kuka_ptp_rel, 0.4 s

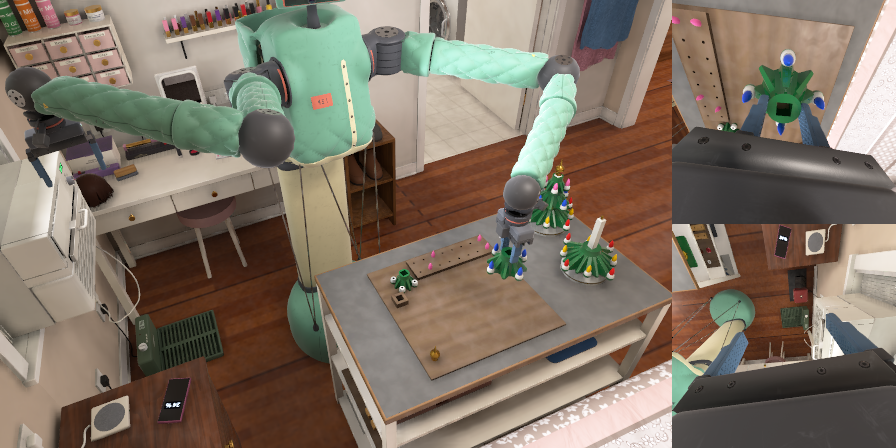R joints 103 10 68 118 69 101 47, 290 -752 1394, 0 0 -100, 0 -100 0, 110. L joints 84 46 -98 104 83 -79 134, 767 200 1010, 0 0 -100, 97 -25 0, 43. Torso joints 817. Base. Camera 1425 -605 1977, -70 31 -65, 47 88 -9

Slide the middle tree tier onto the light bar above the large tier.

R: PTP_REL {A1 -0.08, A2 -0.02, A3 0.11, A4 0.05, A5 0.10, A6 -0.05, A7 0.01}
L: PTP_REL {A1 2.17, A2 6.74, A3 1.37, A4 -0.83, A5 2.69, A6 -1.97, A7 -7.58}
L: GRIP(33.0)
SET_torso({t1 1.2})
